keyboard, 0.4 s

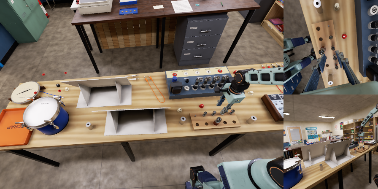R 431 795 441, 0 100 2, -12 -2 99, 42. Base. Camera 945, -5 82 57, 100 6 0

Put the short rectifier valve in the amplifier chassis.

> a3 f16 s28 q37
